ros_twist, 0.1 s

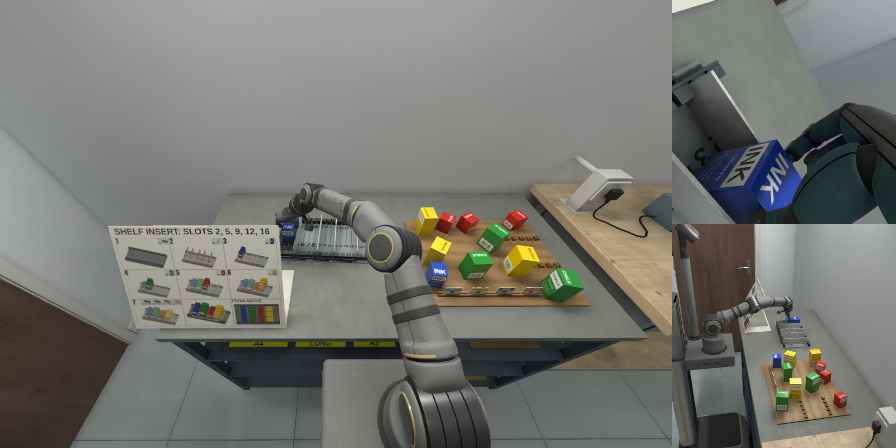R 599 329 73, 27 -1 -96, 7 100 1, 25, tips 13 13 104, 13 64 105, 5 38 53. Base. Head 0 46. Camera 21 159 682, 70 0 -72, 0 -100 0

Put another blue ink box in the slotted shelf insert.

twist: {linear: {x: -0.009, y: -0.001, z: -0.008}, angular: {x: 0.00, y: 0.00, z: 0.00}}
gripper: {position: 0.010}
thumb: {thumb_x: -0.002, thumb_y: -0.082, thumb_z: 0.021}
index: {index_x: -0.009, index_y: 0.089, index_z: 0.031}
middle: {middle_x: 0.000, middle_y: 0.000, middle_z: 0.000}
cmd_vel: {linear: {x: 0.000, y: 0.000}, angular: {z: 0.00}}
head: {pan: 0.00, tilt: 0.00}
